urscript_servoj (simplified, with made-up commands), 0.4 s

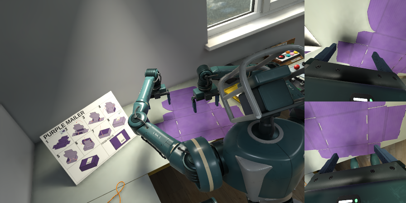R joints 99 9 -81 88 -82 101 -99, 424 30 949, 0 0 -100, 0 -100 0, 109. L joints 94 33 -80 63 -92 102 -155, 584 249 924, 0 -1 -100, -9 -100 1, 109. Torso joints 275. Base. Camera -367 358 1698, 79 -6 -61, -22 -96 -19
right: servoj([1.7221, 0.1543, -1.4157, 1.5307, -1.4264, 1.7546, -1.7355])
right: rq_move(2)
left: servoj([1.6324, 0.5747, -1.3935, 1.1052, -1.6142, 1.7748, -2.7041])
left: rq_move(2)
set_torso([0.275])
set_base([0.000, 0.000, 0.0000])

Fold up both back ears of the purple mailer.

right: servoj([1.6764, 0.3595, -1.4687, 1.4532, -1.4865, 1.7200, -1.9827])
right: rq_move(136)
left: servoj([1.6031, 0.5904, -1.4013, 1.0936, -1.6285, 1.7409, -2.7265])
left: rq_move(136)
